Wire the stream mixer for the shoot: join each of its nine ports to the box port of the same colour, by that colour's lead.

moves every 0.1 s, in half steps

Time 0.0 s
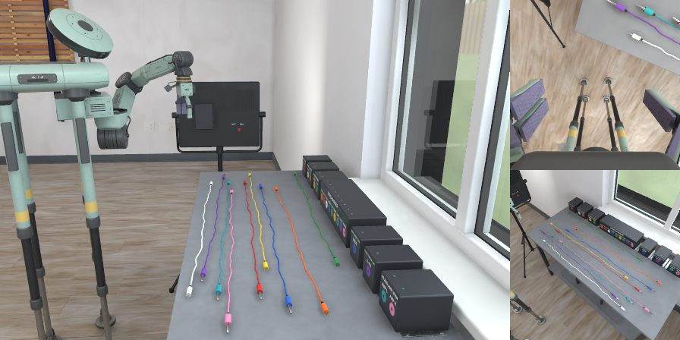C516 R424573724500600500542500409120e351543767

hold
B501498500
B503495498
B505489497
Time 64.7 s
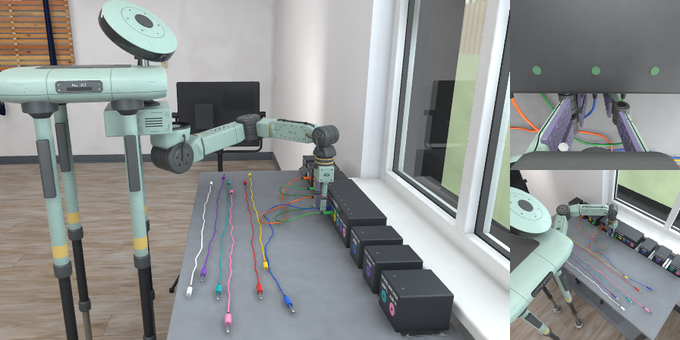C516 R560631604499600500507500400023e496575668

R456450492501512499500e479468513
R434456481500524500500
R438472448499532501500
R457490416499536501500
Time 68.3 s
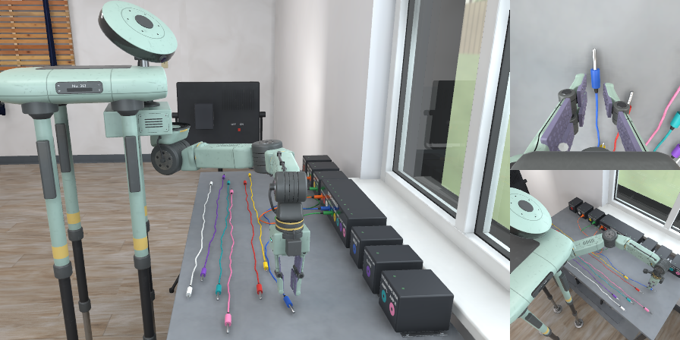C516 R521635477500600500402500478023e512579567

R500542503
R500526500
hold
R500500500
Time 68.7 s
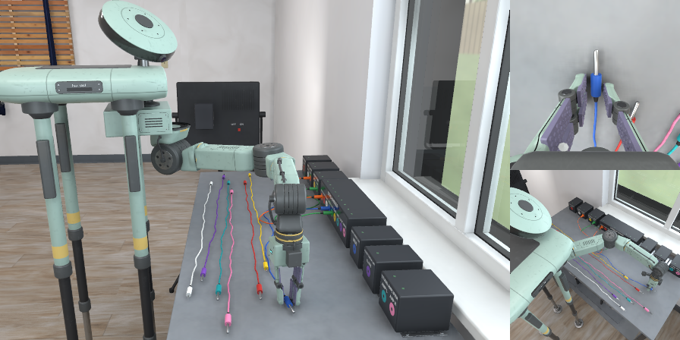C516 R521641477500600500403500475023e512581567

hold
R500498500500500500477
hold
hold
hold
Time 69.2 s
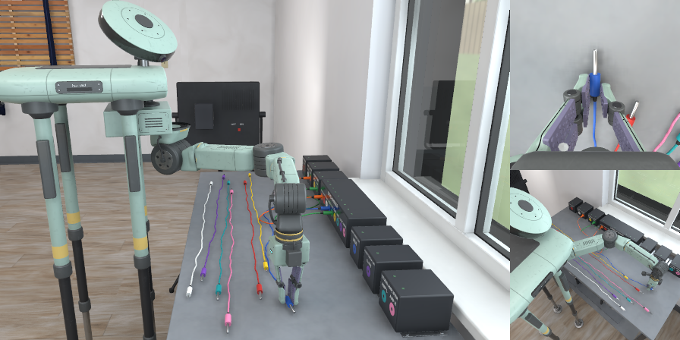C516 R521640477500600500403500475014e512581567

hold
hold
hold
hold
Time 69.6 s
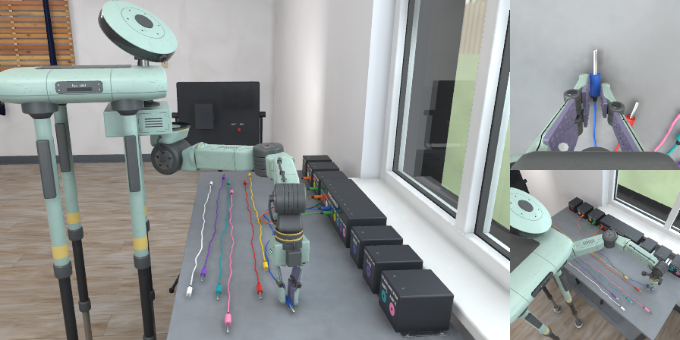C516 R521640477500600500403500475013e512581567

R500496500
R501476501
R501452504500498500500
R507440516500490500500
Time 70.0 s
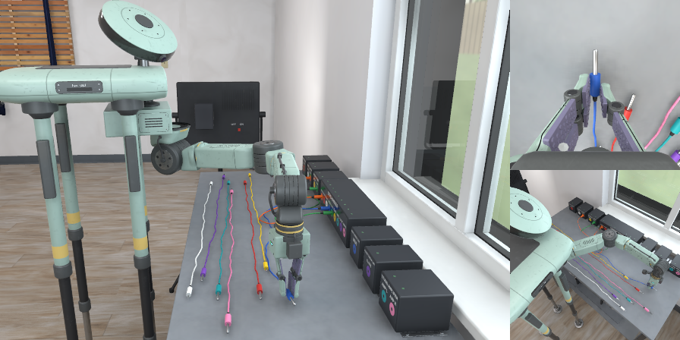C516 R521636478500600500403500475013e512579568

R514444528500482500500e507468527
R517462537500472500500e511474534
R518478538500464500500e512484538
R518490541500460500500e514492540
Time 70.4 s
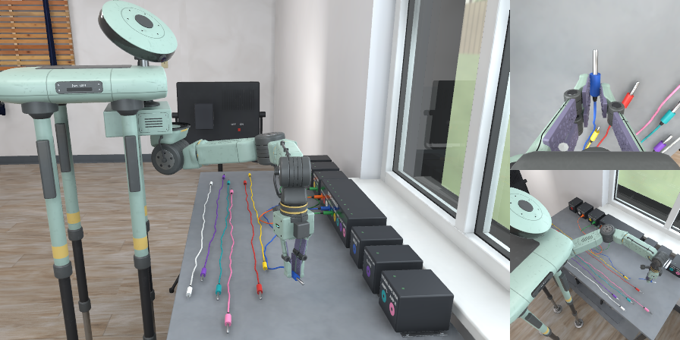C516 R525627485501600499411500454013e514574574

R522496545501460501500e512492544
R524498550501460501500
R524498547500462500500
R524496547500460500500
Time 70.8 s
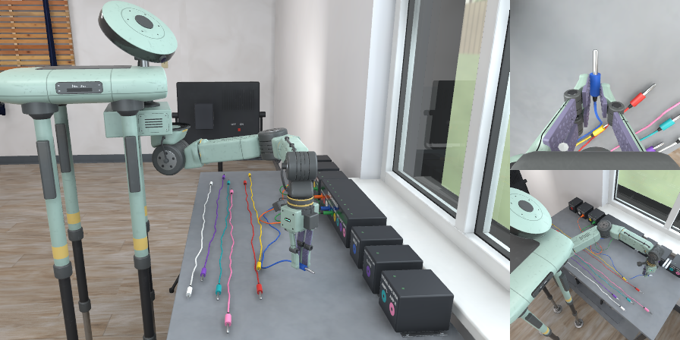C516 R530626495501600500428500431013e517572584

R524496547500460500500
R522496548501460501500
R522498548501460501500e505490545
R522498548500460500500e504486547
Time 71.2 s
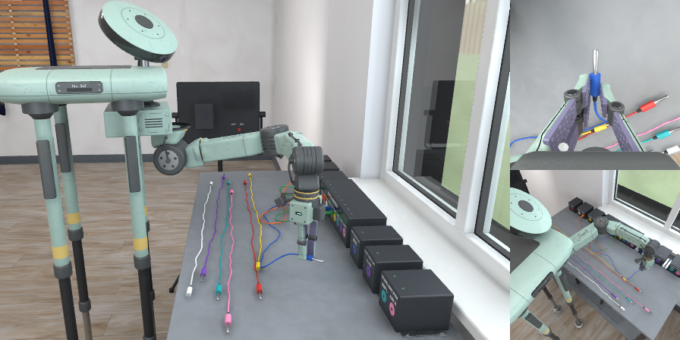C516 R535626505500600500451500413013e519571593

R524498550500460500500
R524496550500460500500
R524496547501460501500
R524496547501462501500
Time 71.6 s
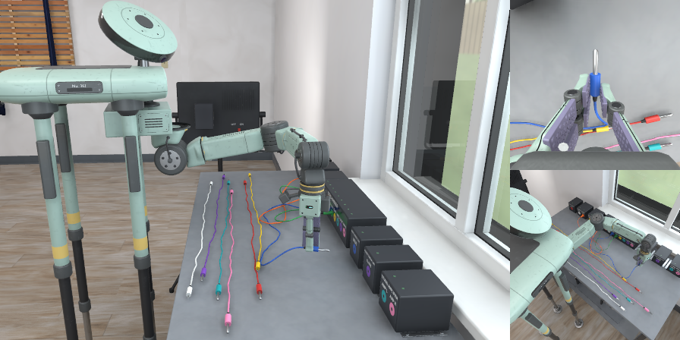C516 R539625515500600500478500402013e519570602

R524498547500462500500
R524502544500462500500e498492538
R526508538500462500500e498494530
R536524529500474500500e501508518
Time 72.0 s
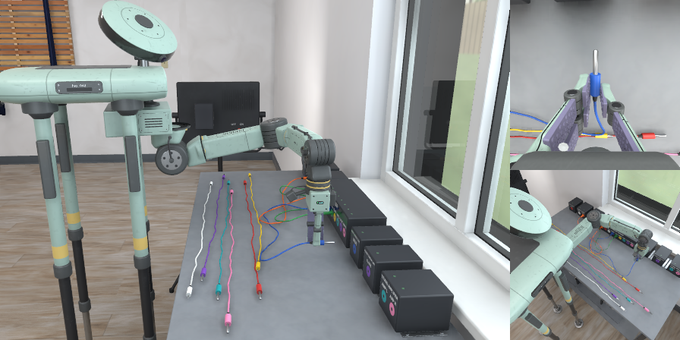C516 R545626524500600500505500400013e519569610

R546540519e504522507
R548538512e504520496
R542524506
R524508502
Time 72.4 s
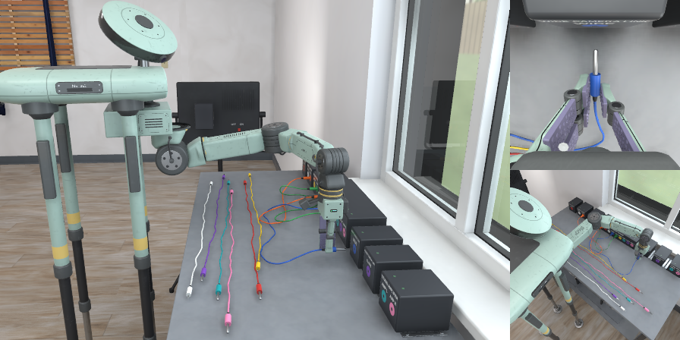C516 R554632526500600500506500400013e520573610

hold
hold
hold
R513500502
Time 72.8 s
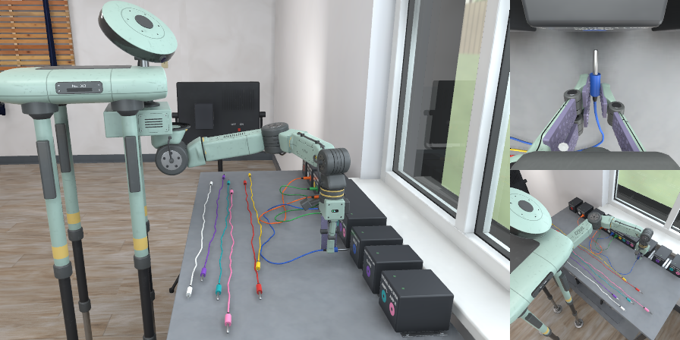C516 R554632526500600500506500400013e520573610

R524500502500498500500
R527502502
R524500502
R525500503
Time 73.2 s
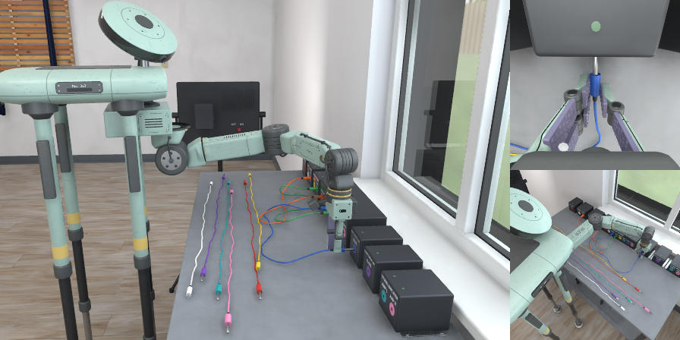C516 R560632527500600500507500400013e520574608

R528500503
R530502502
R531500500
R533500502
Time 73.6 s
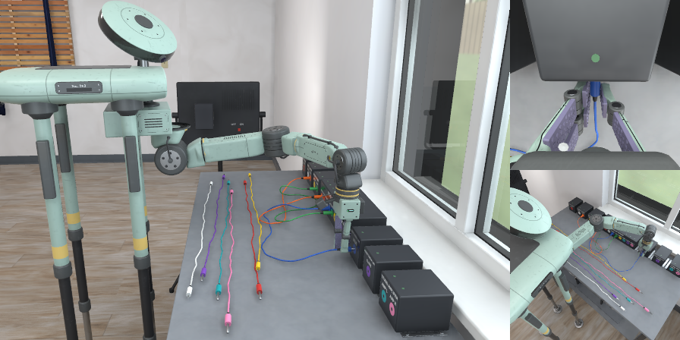C516 R564632527499600500507500400013e520575605

R535502502
R527502502
hold
hold
R506500500e499488507
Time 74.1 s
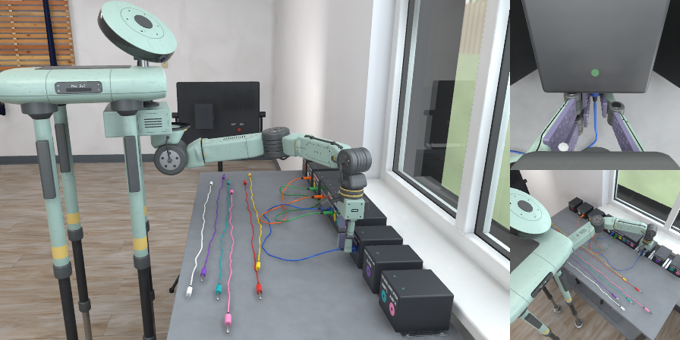C516 R566632527498600500507500400013e520576604

R497500500
hold
R497500500
hold
hold
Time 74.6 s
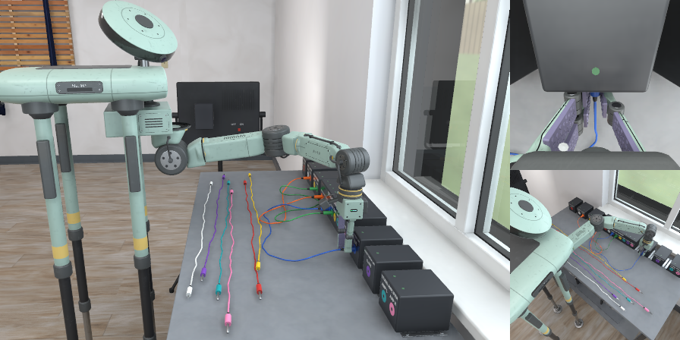C516 R566632527500600500507500400013e520574605

R497498500501500499510
hold
hold
R500500500
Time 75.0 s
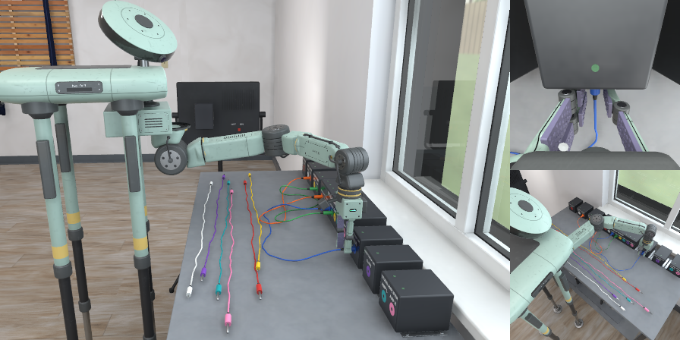C516 R566632527500600500507500400023e520574605

hold
hold
R496488499
R489466500
R476452498500508500500
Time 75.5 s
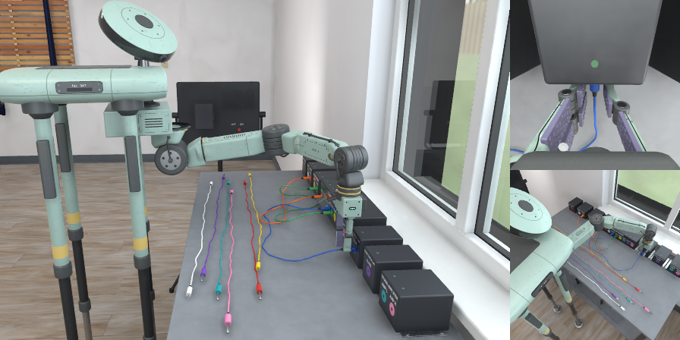C516 R565629527500600500507500400023e520573605

R462456498500520500500
R452470494500528500500
R445482487499534501500e497486511
R444492480500538503500e499490499
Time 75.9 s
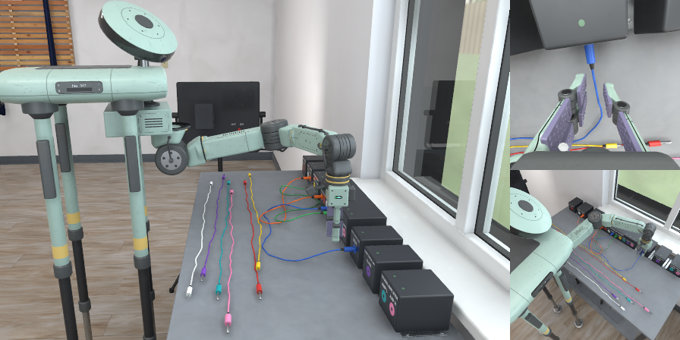C516 R557623526501600500492500400023e519569608

R447498471501540501500
R449502466500540500500
R451504464500538500500
R449502463500538500500
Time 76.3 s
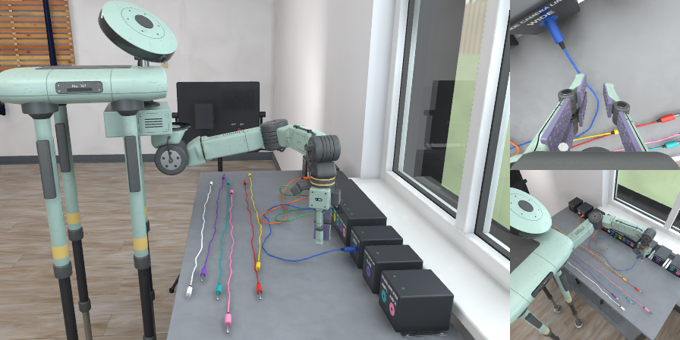C516 R545622519501600500462500408023e519569606

R449502463500538500500e499498476
R451502464500538500500
R451502464500538500500
R449502463500540500500
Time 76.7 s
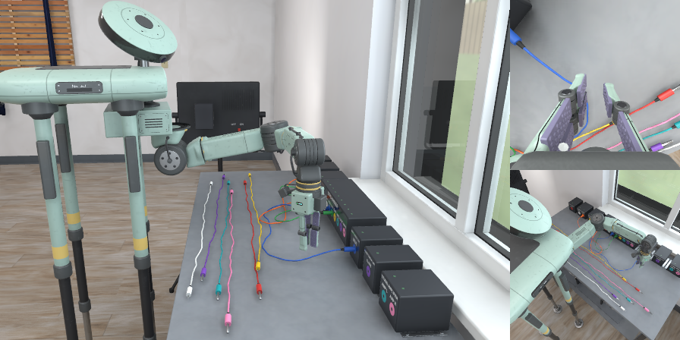C516 R535623512501600500438500421023e519570600

R449504463500540500500
R451504464501538501500e496498470
R451504464500538503500
R449502463500538500500
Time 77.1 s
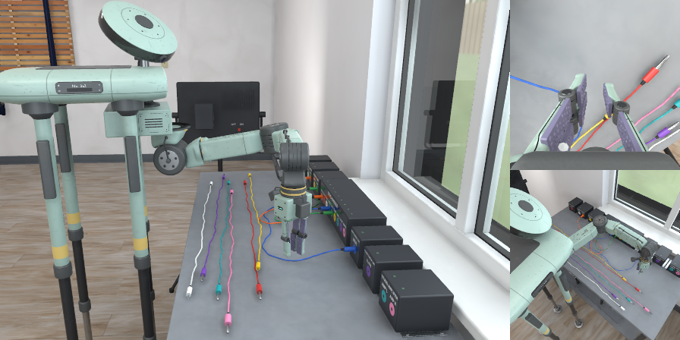C516 R524623504500600500419500442023e518570594

R449504463500538500500
R451506464500538500500
R454510464499538501500
R452512466500538500500e493506465
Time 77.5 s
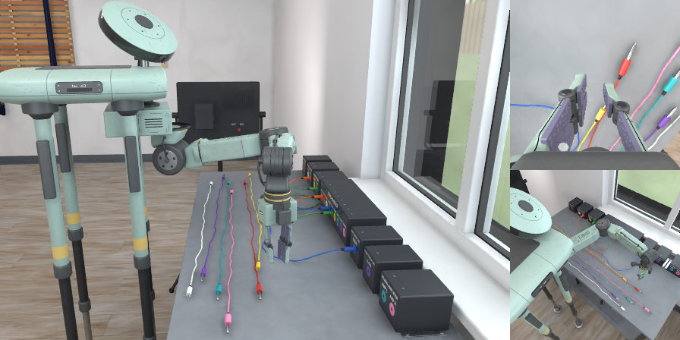C516 R515624497500600500407500463023e518572587

R452516466500538500500e492504463
R458514468500534500500
R466514474499528501500
R478510483500520500500
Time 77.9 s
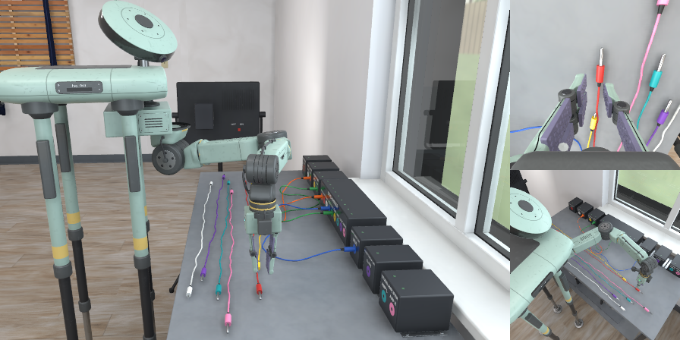C516 R506628490500600500401500490023e516573580

hold
hold
hold
hold
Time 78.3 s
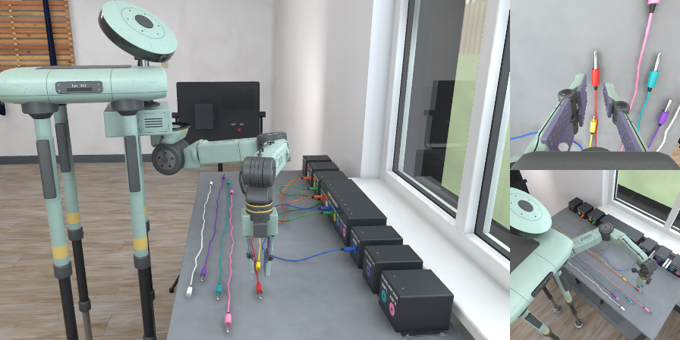C516 R504628489500600500400500494023e516574579

R499514504
R499530507499498501500
R498544510
R500546508e506518511
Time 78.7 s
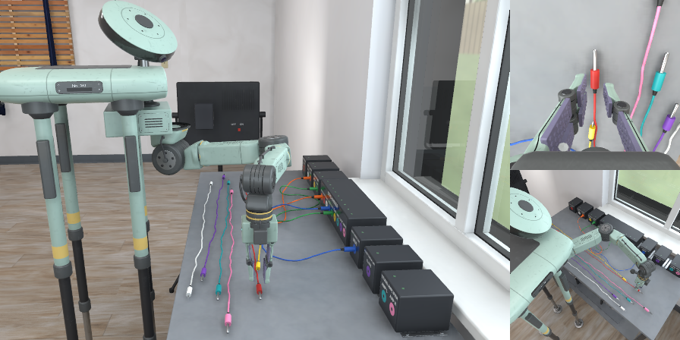C516 R504635491500600500400500493023e517577580

R500542506
R501532504
R501520501
hold
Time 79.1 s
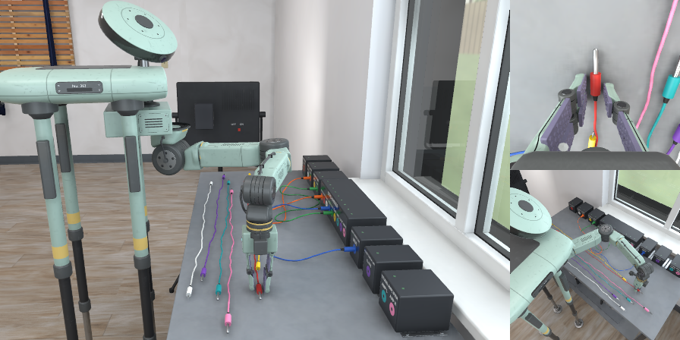C516 R504641491500600500400500493023e517580581

hold
hold
R500498500500498500477
hold
R500500500500500500500
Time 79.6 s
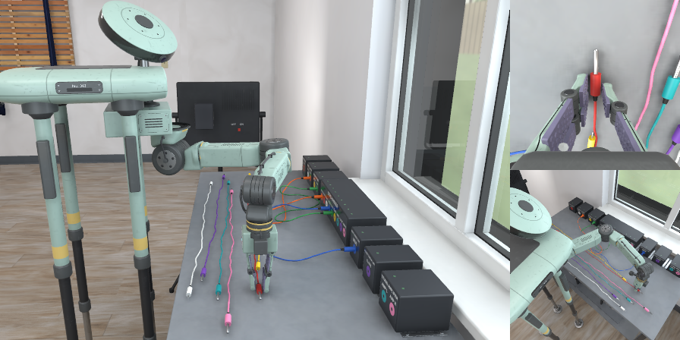C516 R504640491500600500400500492015e517580581

hold
hold
hold
hold
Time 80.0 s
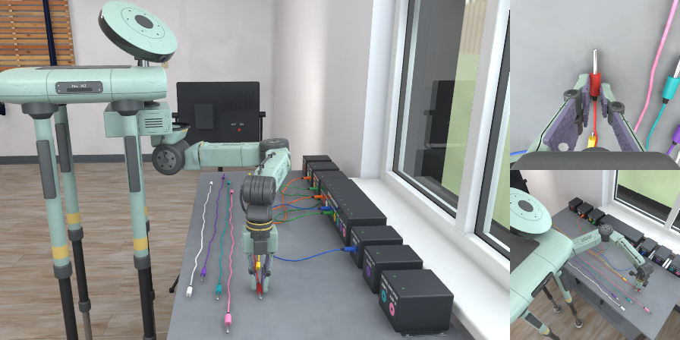C516 R504640491500600500400500493013e517580581

hold
hold
hold
R500488500
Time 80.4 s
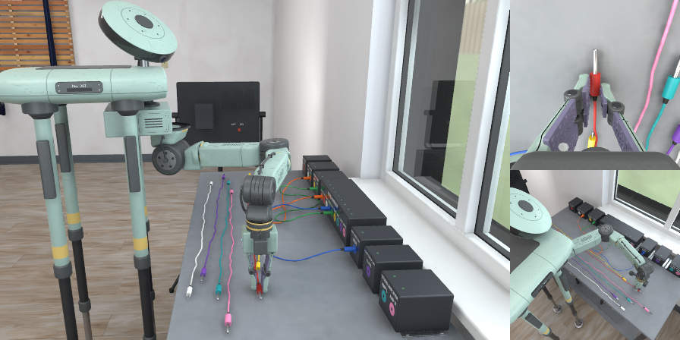C516 R504640491500600500400500493013e517580581

R499466501
R506444511500496500500
R515434527500488500500e503462528
R525442543500478500500
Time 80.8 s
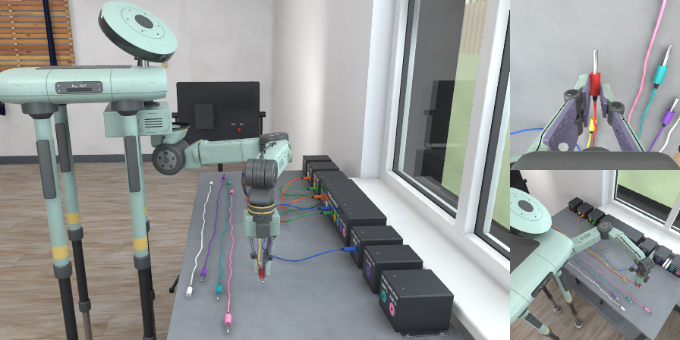C516 R506629495500600499401500487013e517575584

R532460558500468500500
R538478567501464501500
R542484574501462501500
R542486574500460500500e504484575
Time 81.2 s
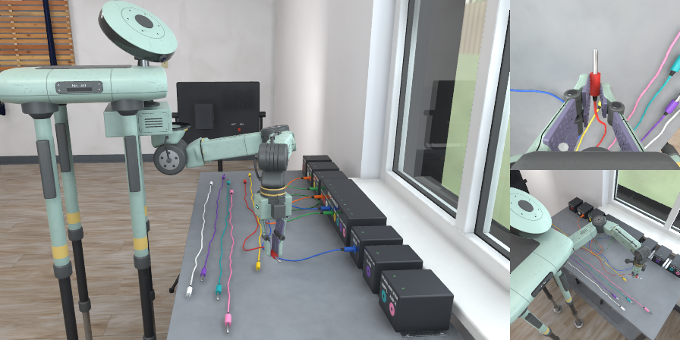C516 R513624507500600499406499465013e519572597

R542488574501462499500
R542488574503462500500
R540488575501462501500
R539490577500460500500
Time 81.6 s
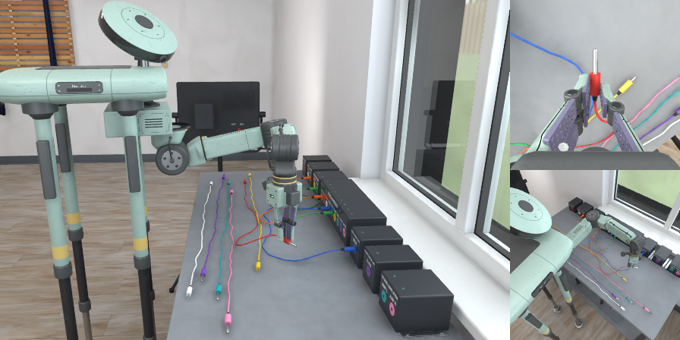C516 R522622524500600499422500438013e519570612

R536490577500460500500e488486573
R530492577500462500500
R529494578501462501500
R527496582501464501500
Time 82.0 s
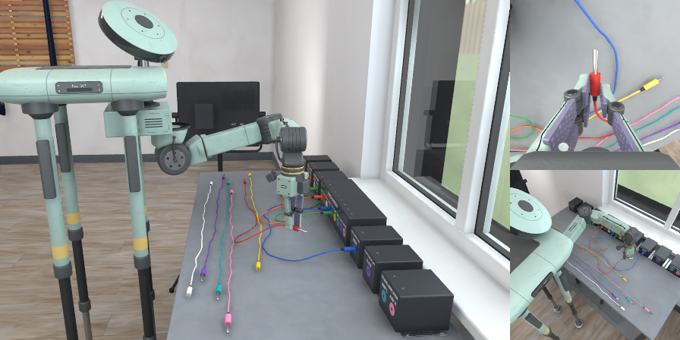C516 R529620540500600499442500419013e516568628

R527496594501466501500
R524498602500470500500e465494587
R522500608500472500500
R517502612501474499500
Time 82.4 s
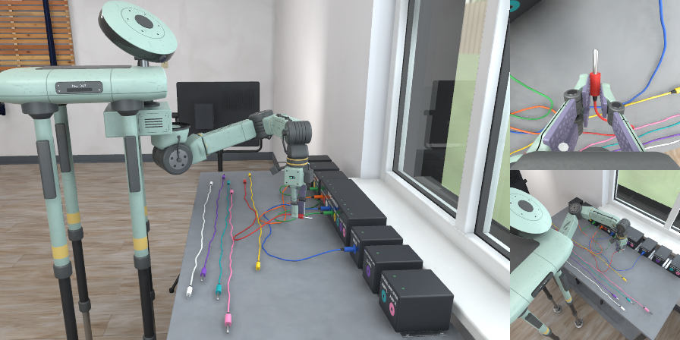C516 R534620561500600499460499408013e509568646

R512506609501476501500
R509508612501476501500e444504583
R507508613501474501500e438502580
R506508615501474499500e433504577
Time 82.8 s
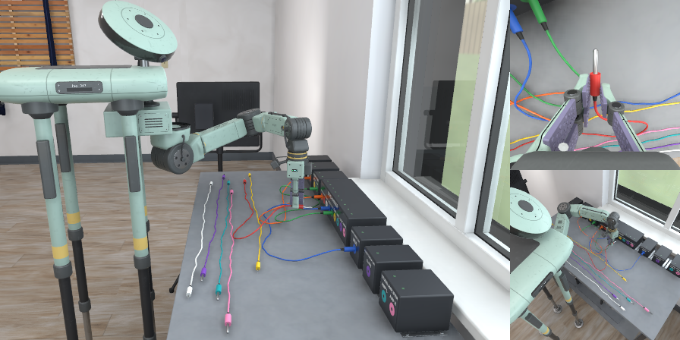C516 R535621585500600499478499403013e498569664

R505510613501476499500e431512573
R505510613500476500500e430514566
R505508610501476501500e433508555
R509510612501474501500e432508550
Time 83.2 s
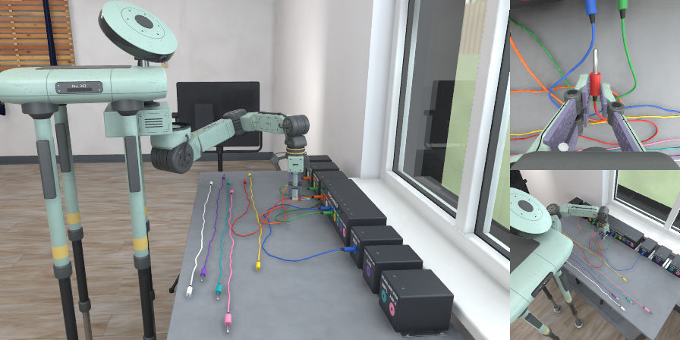C516 R536623608501600500495500400013e483572678

R510512608501474501500
R519524585500480500500
R536542551501490499500
R545546523
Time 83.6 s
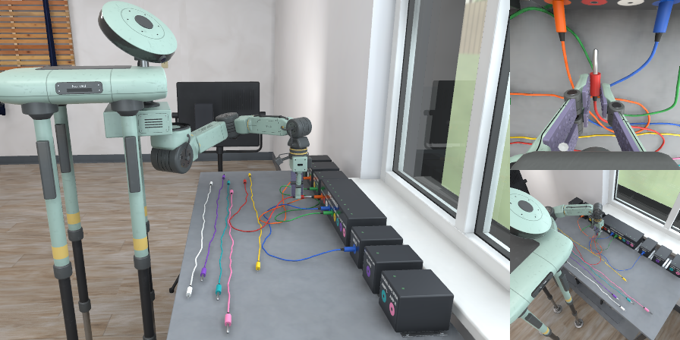C516 R542630623500600499507499400013e474576684

R545530506
R531512500501500499500
R516504499
hold
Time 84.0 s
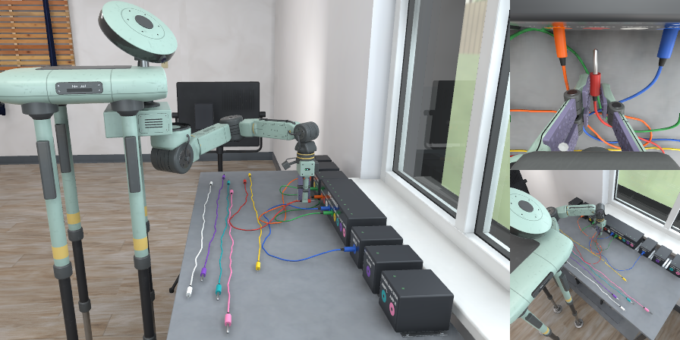C516 R547632624501600500507500400013e478578682

hold
hold
R514500500e509496494
R525500500e519496487
R528500500e519496487
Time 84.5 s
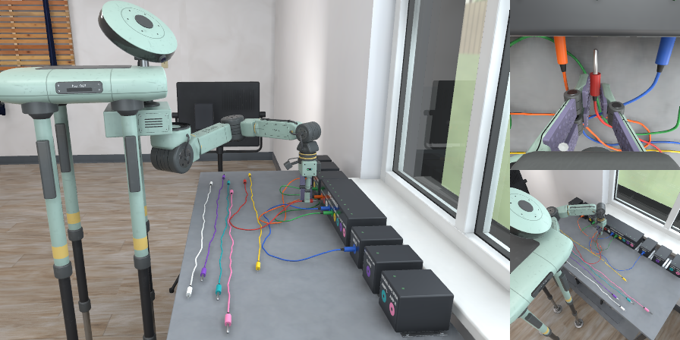C516 R550632623500600500507500400013e480578681

R525500500500500500500e517500489
R525498500e513496490
R527500502
R530502502
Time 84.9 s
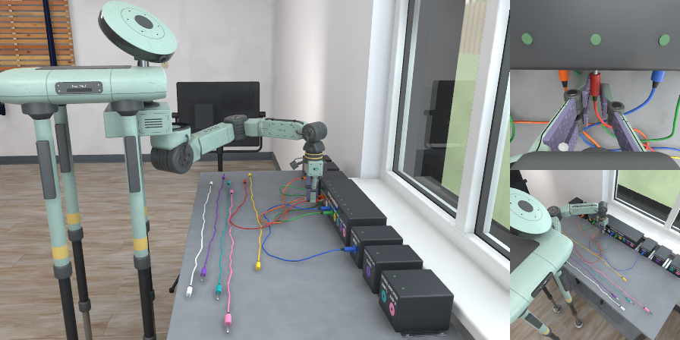C516 R554632624500600500507500400013e483578679

R533500502
R535500502
R535500502
R531500503
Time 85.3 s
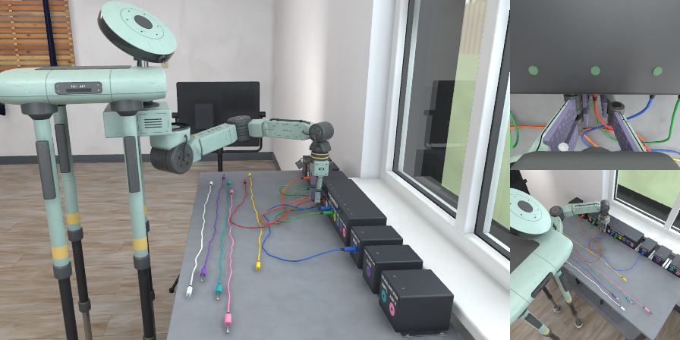C516 R559632624497600500507500400013e487578676

R521500502
hold
R517500500
R514500500
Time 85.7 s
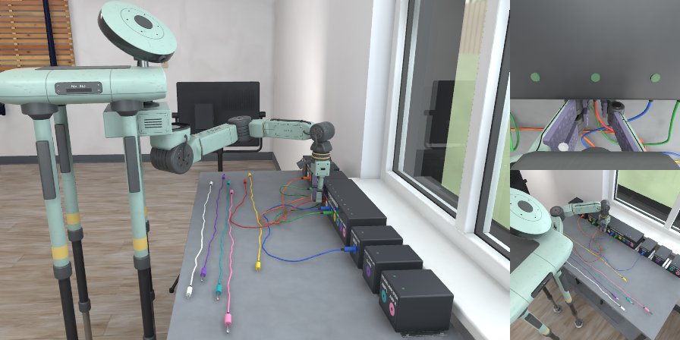C516 R560632624498600500507500400013e487578676

R506500500
R497500500
hold
R497500500
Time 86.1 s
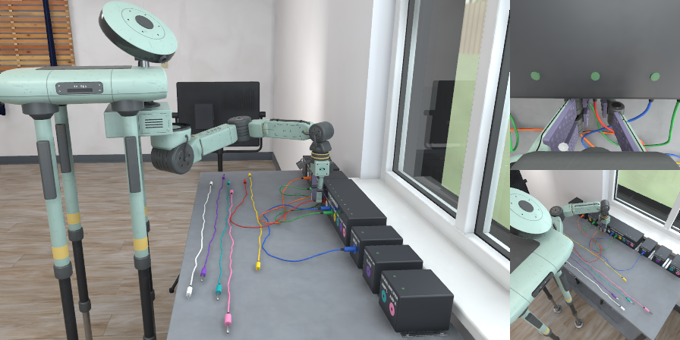C516 R560632624499600500507500400013e487578676

hold
hold
R497500500499500499510
hold
hold
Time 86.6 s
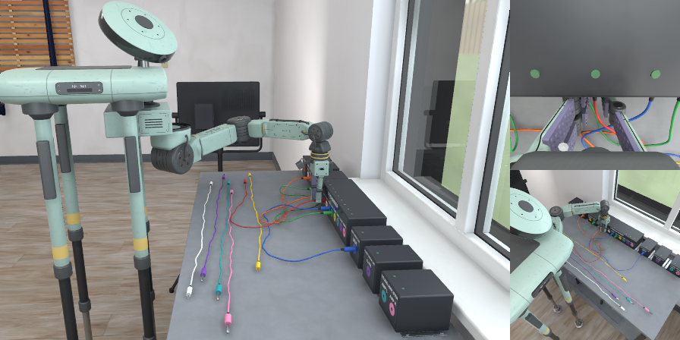C516 R559632624500600500507500400019e486579677

hold
R496488499
R490466498
R472452497500506500500e484468507
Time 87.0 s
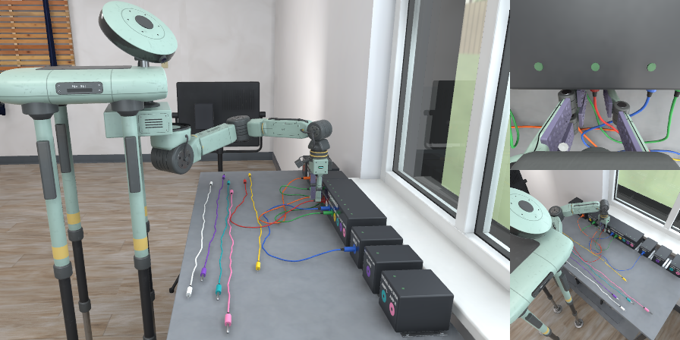C516 R559629624501600499507499400023e485577677

R446452494501518501500
R435466477501530501500
R441482451500536500500
R451496427499538501500
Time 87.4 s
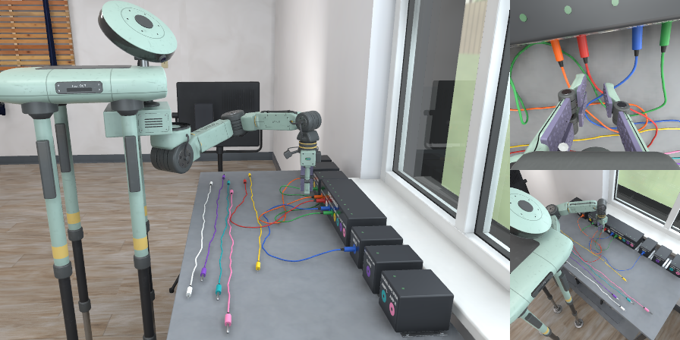C516 R547622619501600500489500401023e481573680

R458502415499538501500e526496480
R460502411501538501500
R460502411501538501500
R463502411499538501500
